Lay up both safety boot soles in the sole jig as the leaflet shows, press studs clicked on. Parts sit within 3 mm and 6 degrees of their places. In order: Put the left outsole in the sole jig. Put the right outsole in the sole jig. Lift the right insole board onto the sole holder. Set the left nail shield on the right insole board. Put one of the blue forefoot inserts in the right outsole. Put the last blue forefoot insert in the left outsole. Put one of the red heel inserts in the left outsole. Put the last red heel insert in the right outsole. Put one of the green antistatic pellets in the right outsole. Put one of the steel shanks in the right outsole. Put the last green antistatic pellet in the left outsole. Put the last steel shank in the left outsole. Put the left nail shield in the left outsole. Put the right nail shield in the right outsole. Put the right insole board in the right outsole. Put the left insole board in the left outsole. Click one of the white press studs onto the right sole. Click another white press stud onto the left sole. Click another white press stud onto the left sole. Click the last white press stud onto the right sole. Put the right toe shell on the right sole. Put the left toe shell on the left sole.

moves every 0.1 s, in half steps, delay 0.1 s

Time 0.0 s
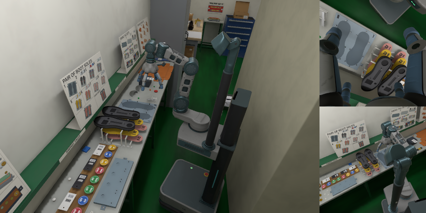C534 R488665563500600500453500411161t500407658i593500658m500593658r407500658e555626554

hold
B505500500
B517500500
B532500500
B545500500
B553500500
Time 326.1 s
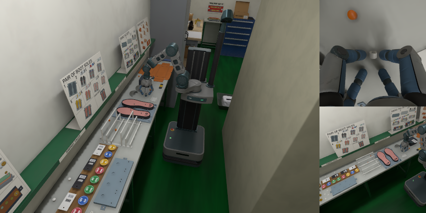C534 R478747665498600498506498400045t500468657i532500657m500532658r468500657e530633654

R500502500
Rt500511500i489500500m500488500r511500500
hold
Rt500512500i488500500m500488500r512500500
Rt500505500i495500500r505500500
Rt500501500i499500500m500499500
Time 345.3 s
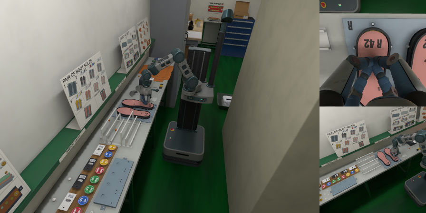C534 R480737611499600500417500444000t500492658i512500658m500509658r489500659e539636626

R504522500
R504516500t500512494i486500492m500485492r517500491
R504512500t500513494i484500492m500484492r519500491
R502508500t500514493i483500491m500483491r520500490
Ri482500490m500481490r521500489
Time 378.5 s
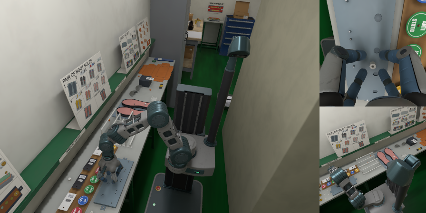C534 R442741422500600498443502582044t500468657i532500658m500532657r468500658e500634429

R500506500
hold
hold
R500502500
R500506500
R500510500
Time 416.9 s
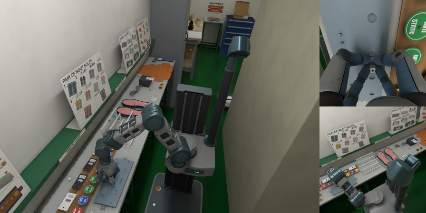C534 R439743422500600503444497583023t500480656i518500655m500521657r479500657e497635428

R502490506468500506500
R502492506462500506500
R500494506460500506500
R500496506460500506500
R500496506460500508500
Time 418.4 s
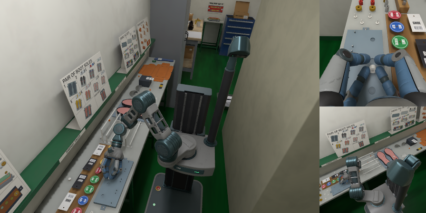C534 R439739424484558420438558553023t500480656i518500655m500521657r479500657e480646474

R500508506476500505500
R500510502
R502510498
R500508500
R500504504
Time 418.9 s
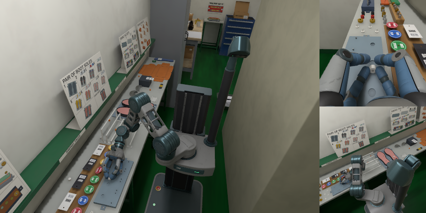C534 R439741424483545413436562545023t500480656i518500655m500521657r479500657e477653481

R500502504
R502502504
R500502506
hold
R500502502
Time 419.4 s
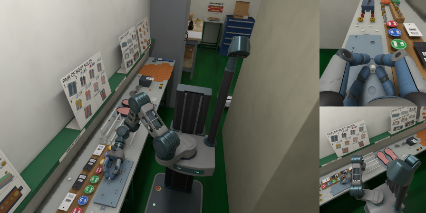C534 R440741426483546413436563545023t500480656i518500655m500521657r479500657e477653481

hold
hold
hold
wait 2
R500500500498500500500
hold
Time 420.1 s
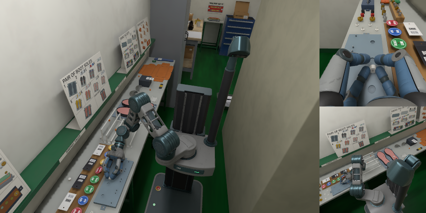C534 R440741426483546413437563545023t500480656i518500655m500521657r479500656e477653482

hold
hold
hold
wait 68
Ri501500500m500496498
Rt500497501i504500501m500500499r499500499
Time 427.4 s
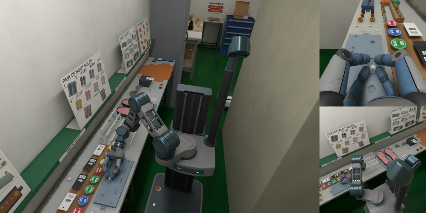C534 R440741426483545413437563545023t500480656i518500655m500522657r479500657e477653482

Rt500493501i509500502m500505500r494500500
Rt500492502i510500503m500507501r492500501
Ri508500502m500506501r491500502
Rm500506501r492500502
R500504502t500499500m500506501r493500501
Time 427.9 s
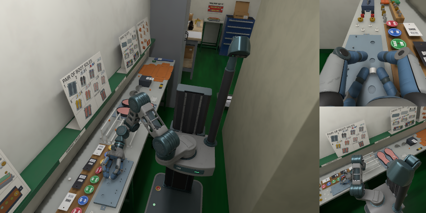C534 R440741426483545413437563545035t500472658i528500658m500526657r474500657e477653482

Rm500506501r493500501
R502504504m500506501r492500501
R502502504m500507502
R500502504r492500502
R500500504
R500498502m500506502r493500502
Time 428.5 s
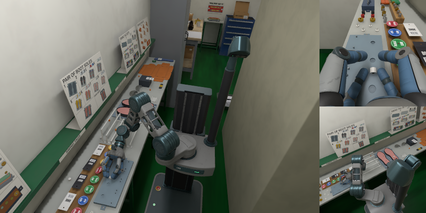C534 R440740426483545412437563545038t500471657i529500658m500528657r472500657e477653482

R500490502
R500482500
R500474500m500499500r499500501
R500474498502500500500m500497499r504500500
R500478498508500498500m500496499r505500499
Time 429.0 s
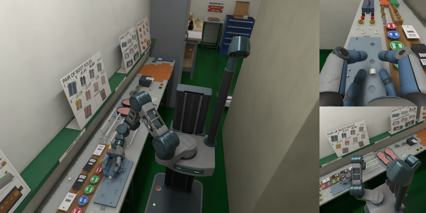C534 R440736427483545413437563545043t500471657i529500658m500533658r466500659e479649480

R500484494520498495500
R499492490540498492500
R499498486556500491500
R499500484564500491500r501500500
R497498484566500489500
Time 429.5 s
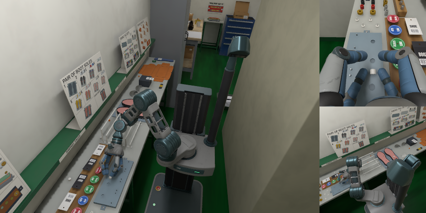C534 R440735425487571431440550562040t500471657i529500658m500530658r470500658e491635458

R495498484566500489500
R495498482568500489500
R495500482568502489500
R495500484560502491500
R497500488546500492500
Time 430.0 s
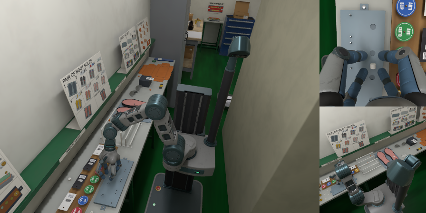C534 R439735422496598480443514581040t500471657i529500658m500529658r471500658e501632435

R500500492530500494500
hold
R500502498506500500500
hold
hold
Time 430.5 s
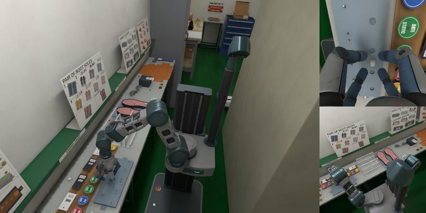C534 R439735422500600498444501583040t500471657i529500658m500529658r471500658e500633430

R500516502
R500530504
R500536504
R500528502
R500516502
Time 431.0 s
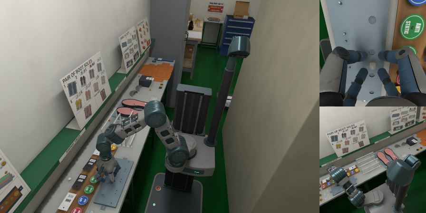C534 R439741422500600498444501583040t500471657i529500658m500529658r471500658e497634430

hold
hold
hold
R502502500
R502508500
R500512500
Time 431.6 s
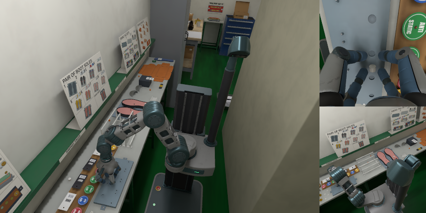C534 R439743422500600498444501583040t500471657i529500658m500529658r471500658e497635430

R500512500
hold
R500500500
hold
hold
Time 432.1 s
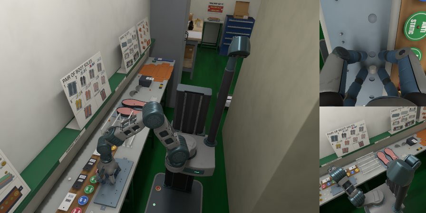C534 R439744422500600498444501583039t500471657i529500658m500529657r471500657e496635430

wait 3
Rt500511500i488500500m500488500r511500500
R500500498t500503499i495500498m500496498r504500498
Rt500504498i492500497m500493497r507500497
Rt500504498i493500497m500494497r507500497
Rr507500499
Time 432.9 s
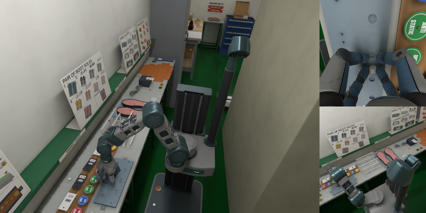C534 R439744422500600498444501583027t500477656i521500656m500522656r478500656e496635430

Rm500495499
Rt500501500i499500500
hold
hold
hold
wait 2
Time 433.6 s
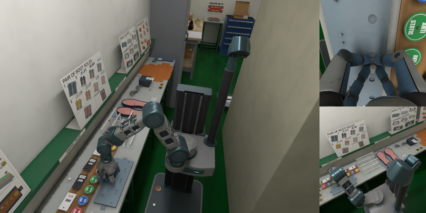C534 R439744422500600498444501583022t500481656i516500655m500522656r479500657e496635430

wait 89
R500494502496500500500
R500490502490500503500
R500488504480500505500
R502490506470500506500
R502492506464500506500
R500494506462500506500
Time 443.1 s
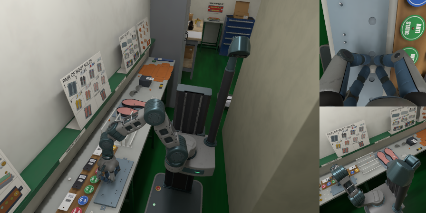C534 R439742422496598482443512582022t500481656i516500655m500521656r479500657e498633437

R500496506462500506500
R500498506462500506500
R502498506462500506500
R502500506462500506500
R500500506462500506500
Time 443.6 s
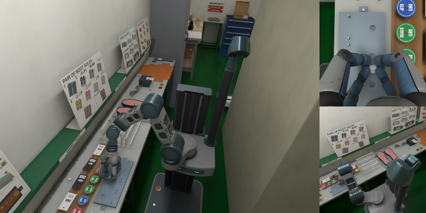C534 R439740423491587452442534574022t500481656i516500655m500521656r479500657e493634450

R500500508462500508500
R502500508462500508500
R502500506462500506500
R502502506462500506500
R500502506464500506500
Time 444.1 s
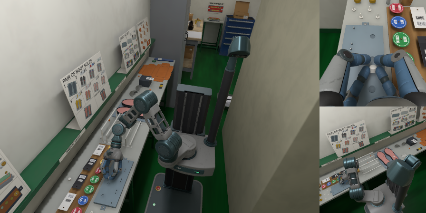C534 R439740424486567427439553560022t500481656i516500655m500521656r479500657e483642467

R500506504476500505500
R500510502
R500510500
R500506502
R500504504
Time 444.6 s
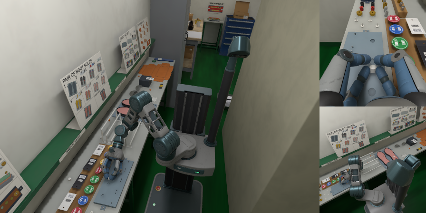C534 R439741424484555418438558552022t500481656i516500655m500521656r479500657e479647475

R502502504
R502502504
R500502506
hold
hold
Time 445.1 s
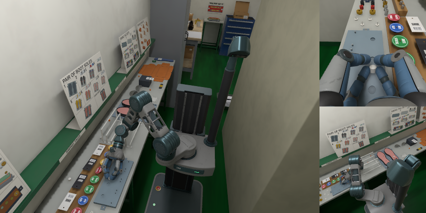C534 R439742425484555418438558552021t500481656i516500655m500521656r480500657e479647475

hold
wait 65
Rt500499500i502500500m500497499r502500498
Rt500495501i506500501m500502500r498500499
Rt500491502i511500503m500506501r493500501
Ri510500502m500507501r492500501
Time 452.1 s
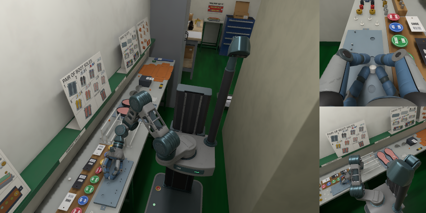C534 R439742425484555418438558552027t500476657i522500656m500522656r478500656e479647475

Rt500495501m500508502r492500502
R500502502m500508502r492500502
Rm500508502r491500502
Rm500509502r491500502
R500502504m500509503r490500503
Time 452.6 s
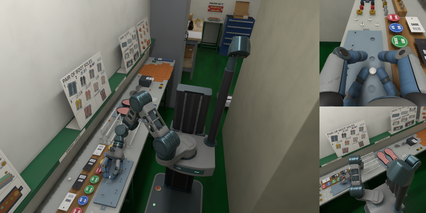C534 R439741425484555418438558552035t500472658i528500657m500525656r475500656e479647475

R502502504m500509503r490500503
R500500504m500509503r490500503
R500500502m500509503r490500503
R500494502
R502488500
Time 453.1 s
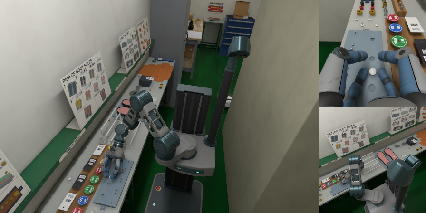C534 R440740426484556418438558552040t500472658i528500657m500531658r469500658e480646475

R500480500r494500502
R500474500m500498499r501500500
R500476500504500498500m500495499r506500499
R500480498510500497500m500494498r507500498
R500490496526500495500
